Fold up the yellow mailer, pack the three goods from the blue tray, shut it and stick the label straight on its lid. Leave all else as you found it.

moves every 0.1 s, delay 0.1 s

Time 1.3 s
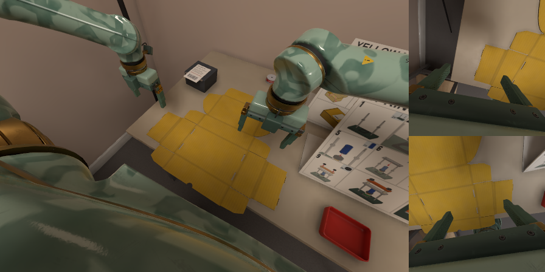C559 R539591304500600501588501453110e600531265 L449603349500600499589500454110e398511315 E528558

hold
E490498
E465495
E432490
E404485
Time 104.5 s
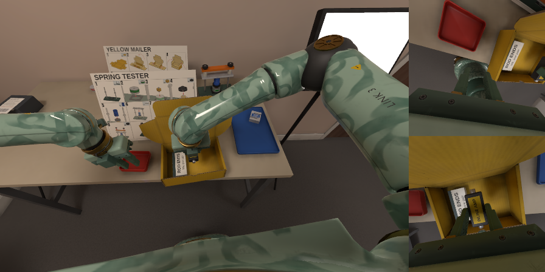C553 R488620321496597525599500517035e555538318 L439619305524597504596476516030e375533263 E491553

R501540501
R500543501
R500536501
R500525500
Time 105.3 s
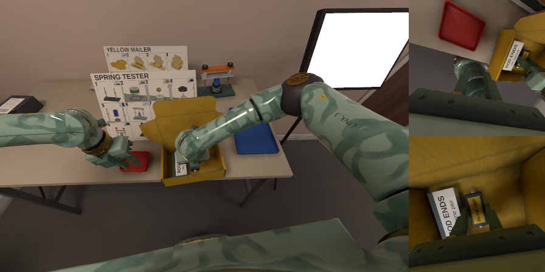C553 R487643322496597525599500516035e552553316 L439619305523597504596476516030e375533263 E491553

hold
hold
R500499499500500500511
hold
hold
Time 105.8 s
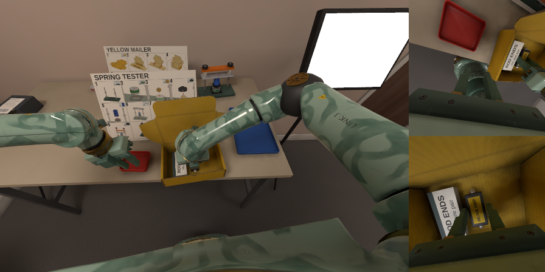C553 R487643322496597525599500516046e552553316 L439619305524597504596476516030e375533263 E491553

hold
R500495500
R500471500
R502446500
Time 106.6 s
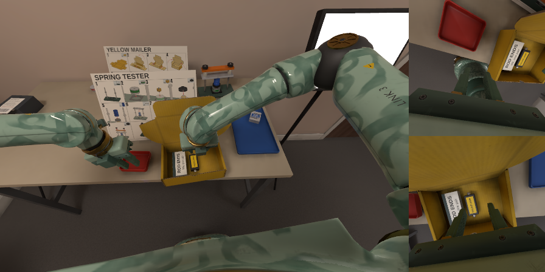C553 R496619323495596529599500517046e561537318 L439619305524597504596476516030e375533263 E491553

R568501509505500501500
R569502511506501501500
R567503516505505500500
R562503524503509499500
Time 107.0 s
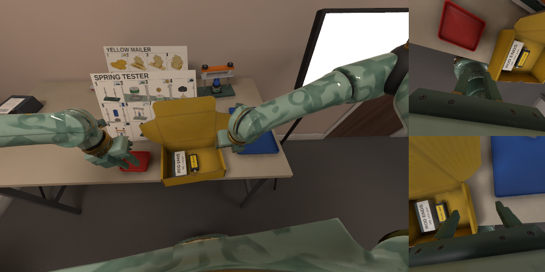C553 R525619329493593536599501516078e590536312 L439619305524597504596476516030e375533263 E491553

R555502536502514499500e536497478
R549502546501518499500e519496487
R542502554501518499500e507499495
R535503559500517500500e496502503
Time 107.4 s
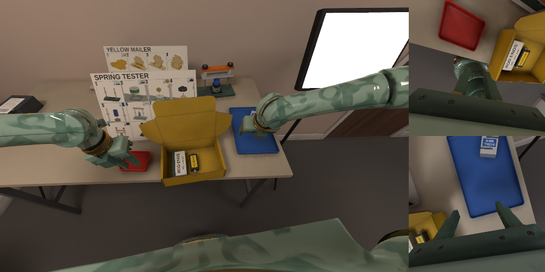C553 R548620346503592539600500493078e607536303 L439619305524597504596476516030e375533263 E491553

R528503561500514500500e486504510
R524503563501512499504e478507515
R522504564501511499500e471510518
R519507560501509500500
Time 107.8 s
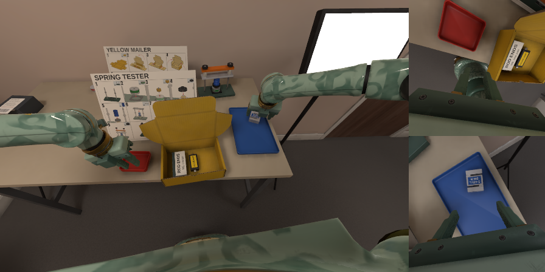C553 R562623377512592536596500471082e598539308 L439619305523597504596476516030e375533263 E491553

R513519544501507500500
R507530527501504500500
R502521512
R500507503
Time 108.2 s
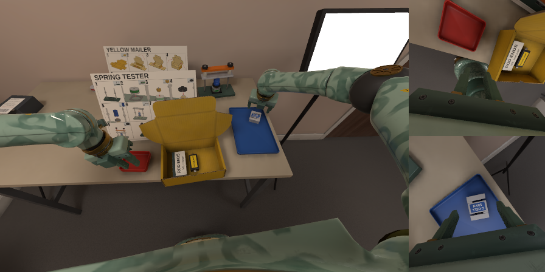C553 R566632391514592535593500464082e587549312 L439619305523597504596476516030e375533263 E491553

hold
R499500499501500500500
hold
hold
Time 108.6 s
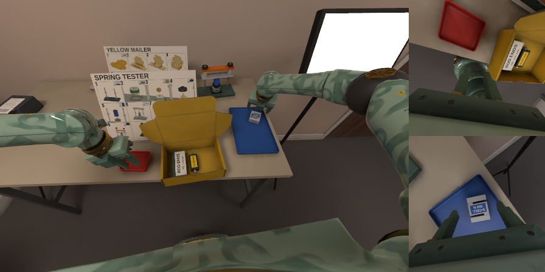C553 R566632391514592537593500464082e587549313 L439619305523597504596476516030e375533263 E491553

R498510499500501500491
R497520498500502500500
R498524499
R499521500
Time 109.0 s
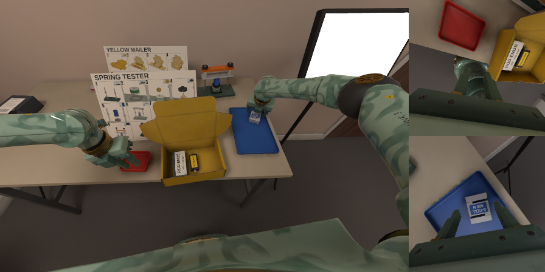C553 R565638391514592536593500463073e585552313 L439619305523597504596476516030e375533263 E491553

R500515499
R500510499
R500505499
R500501500
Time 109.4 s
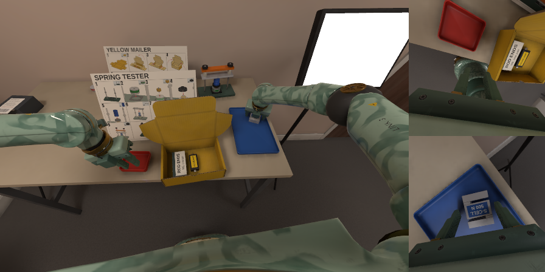C553 R565645391514592536593500463073e582558313 L439619305523597504596476516030e375533263 E491553

hold
R500500500500500500471
hold
hold
hold
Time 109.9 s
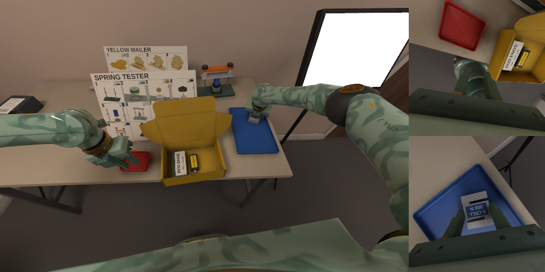C553 R565645391514592536593500463051e581558313 L439619305523597504596476516030e375533263 E491553

hold
R500499499
R500499499500500500490
hold
hold
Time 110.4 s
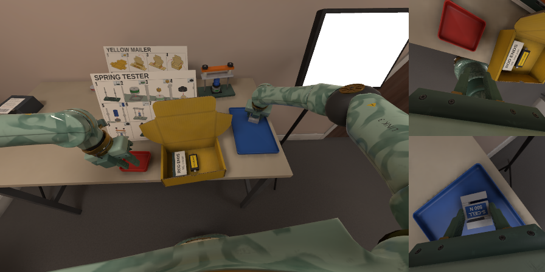C553 R565645391514592536593500463051e581558313 L439619305523597504596476516030e375533263 E491553

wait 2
R500490500 L499498508509515497510
R500477500e509482501 L498496517517529493500
R499458497e517468500 L496496519520534492500
R497446491500499500500 L496496519521535492500
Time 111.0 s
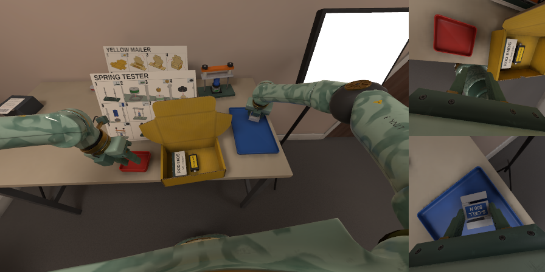C553 R565638390514592536593500463051e586550313 L438618310532594512594470485040e371537258 E491553

R492454472500496500500 L497496519521535492500
R486473452499492500500 L497496519520534492500
R482487441499490500500 L497496519521534493500
R480494437499490500500e526486484 L496496520522535492500
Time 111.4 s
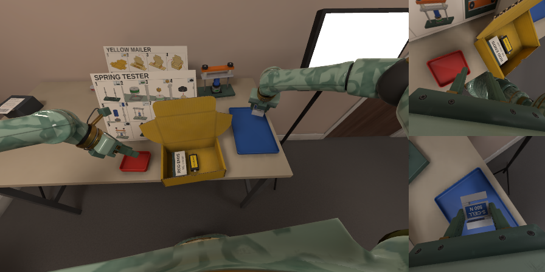C553 R560621376511592538596500471051e600538307 L437617319552584517568473432040e370545254 E491553

R477497438499489500500 L497497522521535492500
R474498439499487500500 L498497528520532491500
R468498442499484500500 L500497544516523490500
R462499446499482500500 L501498554510512490500e533527539
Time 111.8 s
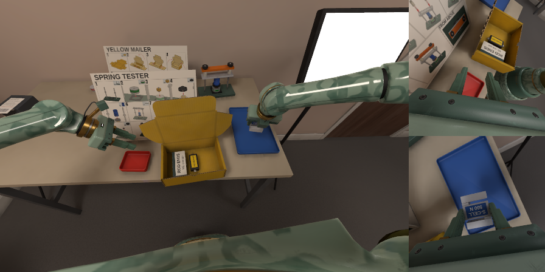C553 R550619349504592540599500489051e607535302 L436615331570571511524492403040e376555263 E491553

R454500453499482500500 L502499537504504493500e526520527
R446501460499484500500
R440501469500489500500
R437503478500494500500e441504527 L499500499
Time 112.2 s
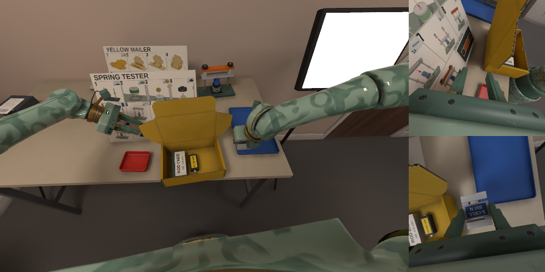C553 R529620330495592539599500513051e593537311 L436615344576564510516496401040e382560269 E491553

R436505487e434503523
R441505490e437506515
R463502493e462504507
R488499497
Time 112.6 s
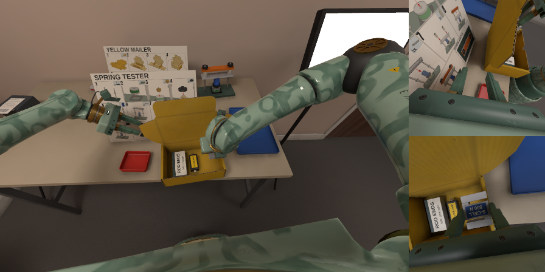C553 R503623324494592538599499516051e568539317 L436615344576564510517496401040e383560269 E491553

hold
hold
hold
hold
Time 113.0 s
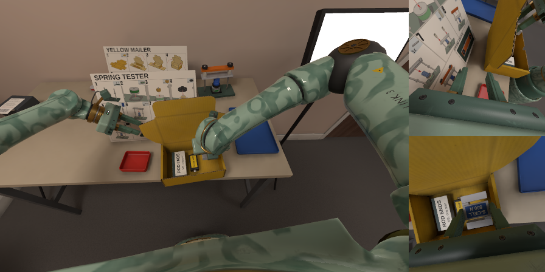C553 R502622324493592538599500517051e568539318 L436615344576564510517496401040e382560269 E491553

R501518500
R501537501
R500544501
R500542501
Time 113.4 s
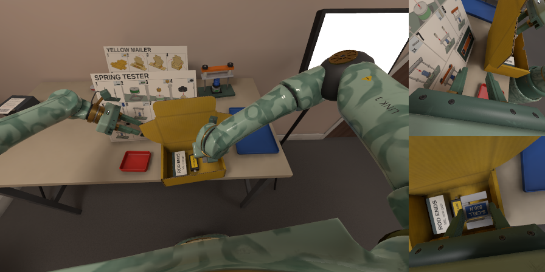C553 R502630324494592538599500516051e567545318 L436615344576564510517496401040e382560269 E491553

R501530500
R501519499
R501509500
hold
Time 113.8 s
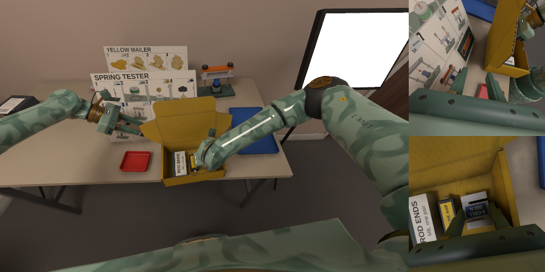C553 R502645325493592539599500516051e566556316 L436615344576564510517496401040e382560269 E491553

hold
R500499500
hold
hold
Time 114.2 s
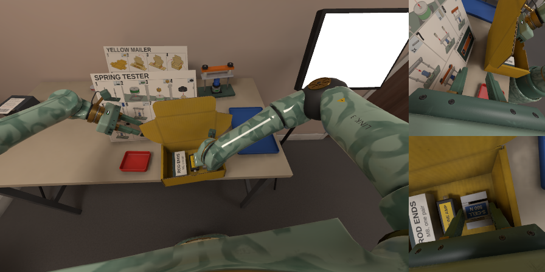C553 R502645325493592538599500516051e566556316 L436615344576564510517496401040e382560269 E491553

hold
R500499499500500500511 L497499498501500500500
R500500499 L494499496
R500504499 L497499492e495504492
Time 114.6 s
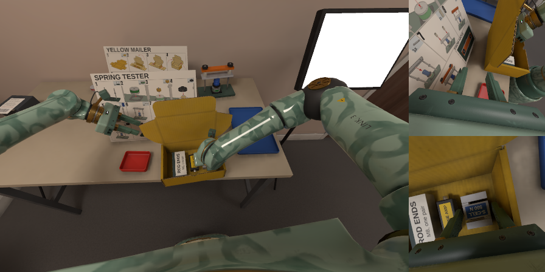C553 R502645325494592538599500516062e566556316 L435615343576564511517497401040e382560269 E491553

R501507499 L504500491e496506492
R501507500 L523502500501500495500e506514501
R501508500 L539503508501500491518e515521508
L529503498e506515499
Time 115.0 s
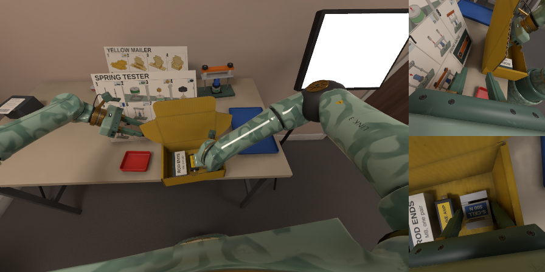C553 R501646325493592539599501516062e566557316 L444616343580559511516497401052e384566269 E491553

L511501485500500498500e492505487
L508499477e487499483
L516499476
L525498483
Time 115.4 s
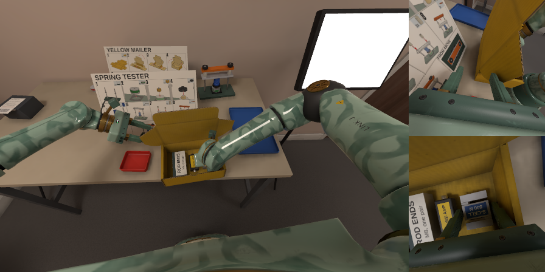C553 R502646325493592539599501517062e566557316 L448616336581558512517497401058e381567264 E491553

L530498490500500499495
L528499493
L523499496499500500480
L518500502
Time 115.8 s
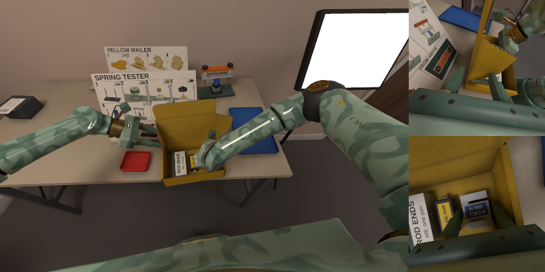C553 R502646325492592539599501517062e566557316 L459616331581558512517497401039e380568263 E491553

L515500507500500500489
L511500509
L509500508500500499489
L505500508
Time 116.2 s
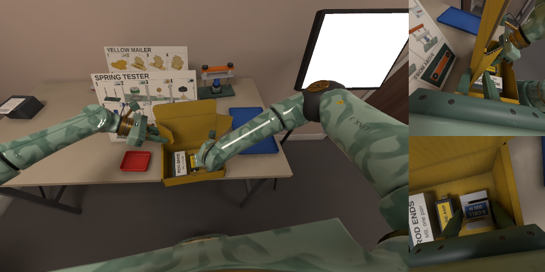C553 R502646325492592539599501517062e566557316 L465616334581558512517497401016e383569267 E491553

L503500506500500500500
L502500504
hold
hold
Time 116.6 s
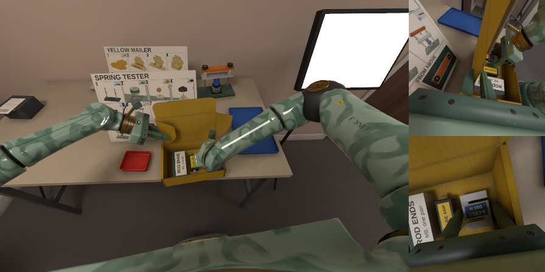C553 R502646325492592539599501517062e566557316 L466616336581558512517497401015e385569268 E491553

L500500501500500500493
hold
hold
L501500501500500500497
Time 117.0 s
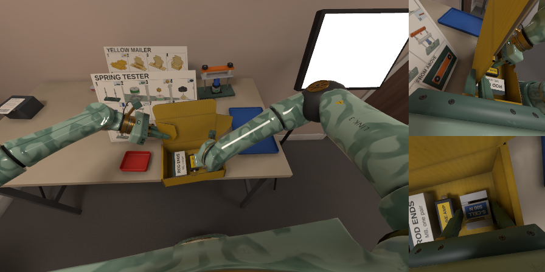C553 R502646325492592539599501517062e566557316 L466616336581558512516497401008e385569268 E491553

hold
hold
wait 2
R501481500
R502455500
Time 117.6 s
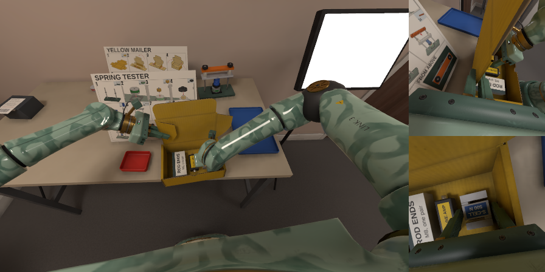C553 R502646325493592538599501517062e567555317 L466616336581557512516498401007e385569268 E491553

R505441501499497500500e516456504
R512445501497493502500e530457499 L500500499
R529463501492485505500
R544481501488476508478
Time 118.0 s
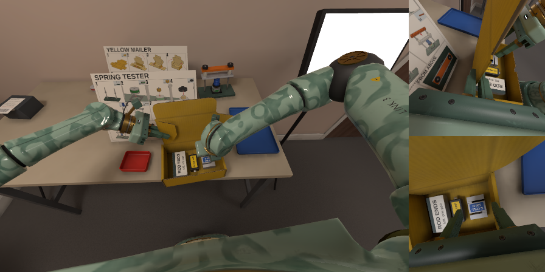C553 R506622325488593535597504525062e582539315 L466616335581557512516497401007e386569268 E491553

R549490501487473510500
R545492501488475511500
R540492503491475511500e550506463
R535493509496471511500e537513468
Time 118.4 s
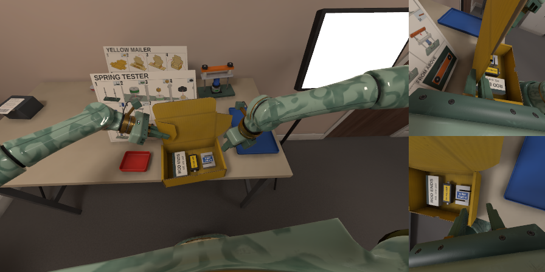C553 R526618326466594509579523557040e611539299 L466616335581557512516497401007e385569268 E491553

R527494515503468513500
R515495520510468514500
R505497523516469514500
R499498525518470515500
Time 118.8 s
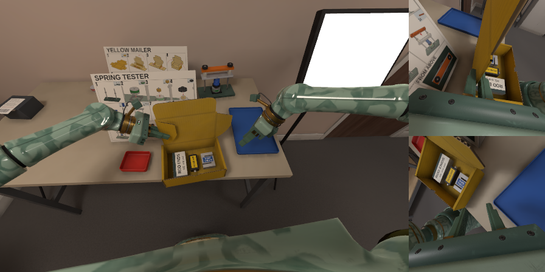C553 R535616334448585496539528588040e617546293 L466616336581557512516497401007e385569268 E491553

R497498526519471515500
R496497529519471515500
R493497536517475515500
R486497547511485514500
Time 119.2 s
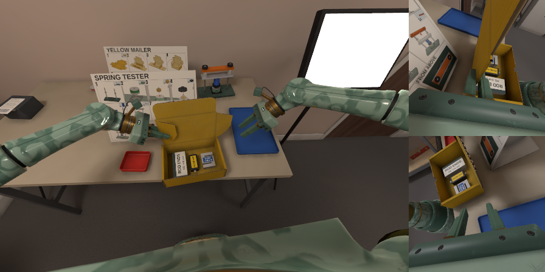C553 R534615344434575492498509600040e614552295 L466616336581557512516497401007e385569268 E491553

R483497547504494511500e459523525
R488498528e473516515
Re491506504
hold
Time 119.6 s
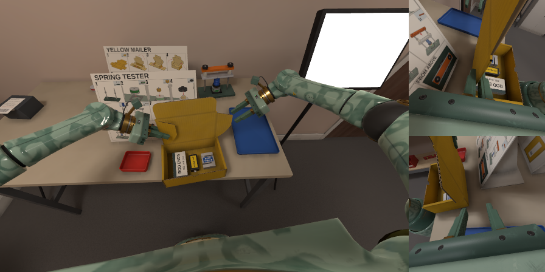C553 R529613361424564488483499598040e600561303 L466616335581557511516497401007e385569268 E491553

hold
hold
R500500500500500500500
R501500500
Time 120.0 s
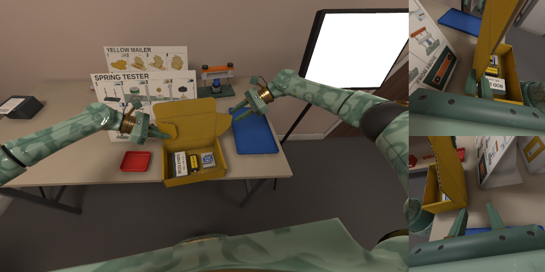C553 R529614361424564488483498599040e600561303 L466616336581557512516497401007e385569268 E491553

hold
R500500499
hold
hold
R476502496498499505500e488513503
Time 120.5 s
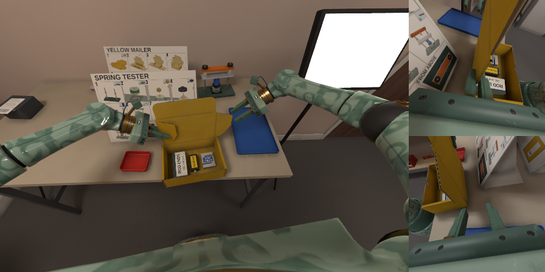C553 R529614361424564488483498599040e600561303 L466616336581557512516497401007e385569268 E491553

R456504490496498509518e479526503
R469503484e492523495
R494501480499500502500e511513487
R501499474500500501500e519506485
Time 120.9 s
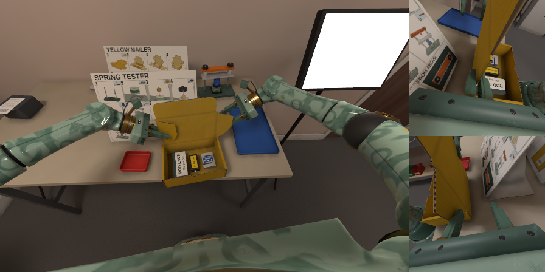C553 R518615356420558485482500598058e596569303 L466616335581557511516497401007e386569268 E491553

R494500471
R483500474
R475500479500499500494
R475500484
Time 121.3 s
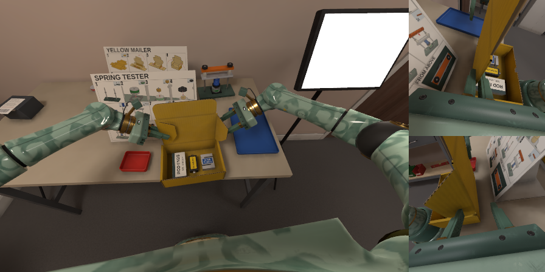C553 R512615345420558485482500598052e601571298 L466616335581558511515497401007e385569268 E491553

R478500487499500500484
R482499494
R485499501500500500489
R487499504
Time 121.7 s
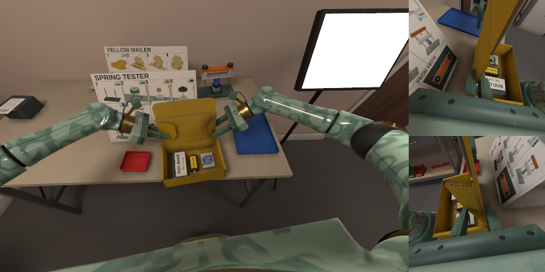C553 R504615342420558484481501598025e599572300 L466616336581558512516497401007e385569268 E491553

R490500505500500501489
R494500505
R496499504500500500493
R498499503
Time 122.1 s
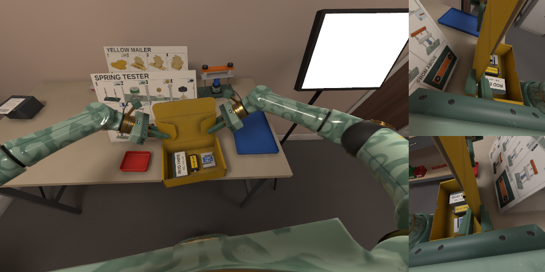C553 R502615344420557484481501598008e596573301 L466616336581558512516497401007e385569268 E491553

R498499502501501500497
hold
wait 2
L500499498500500500530
L491497490501499500500
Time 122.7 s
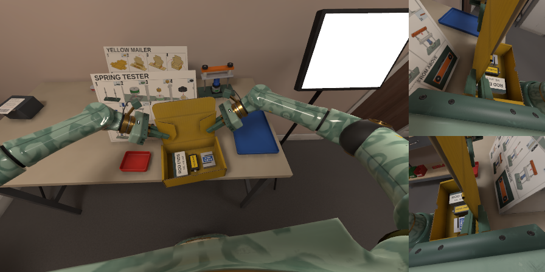C553 R501615344420557483480501598007e595573301 L466616336581558512517497401006e385569268 E491553

L480492482502498501500e479490479
L468481487503498503500e476480479
L463470497503498508500
L479462508505497518500
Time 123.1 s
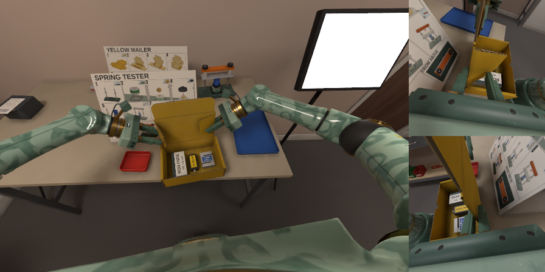C553 R501615344420557484480500598007e595573302 L458612331579559516519501402037e378564261 E491553

L500459517508496528464
L509456521511495533500
L511455522511494534500
L521460522510494530500
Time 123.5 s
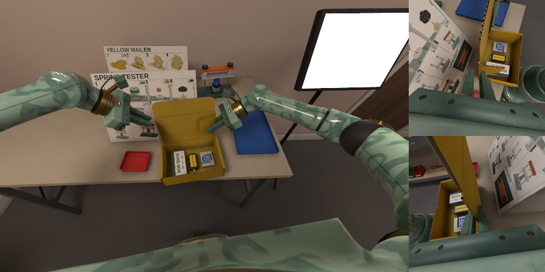C553 R501615344420557484481500598007e595573301 L454595337552581528521519404000e377547267 E491553

L534468520508495524500
L547482515505497514500
L558494511
L559499509
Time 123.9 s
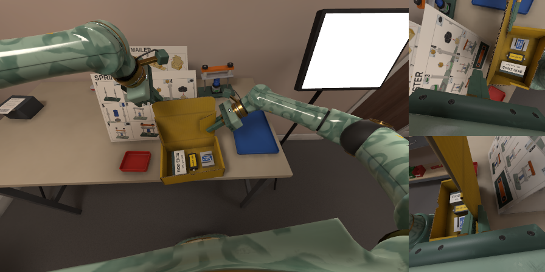C553 R501615345420557485481500598007e595573301 L467582345519590540517537409000e395530285 E491553

L555499507
L535499504
R500499499 L513499500
hold
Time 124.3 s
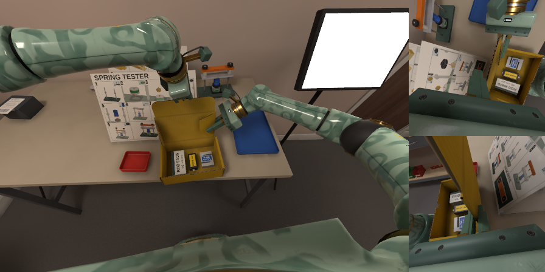C553 R501615344420557485482500598007e595573301 L488582349518590540517537409000e413529294 E491553

L500500499
hold
hold
hold
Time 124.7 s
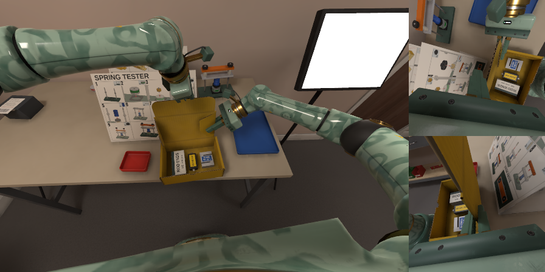C553 R501615344420557485482500598007e595573301 L489582349519590540517537409000e414529294 E491553

R501498499 L501499499
hold
hold
hold
L502500483500502501500
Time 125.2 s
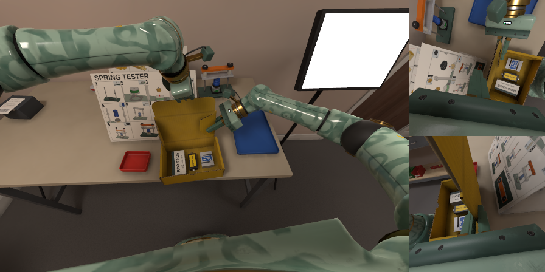C553 R501615344420557485482500598007e595573301 L489582349519590540517537409000e414529294 E491553

L504502467500504501500
L504506466
L503511473
L503519479
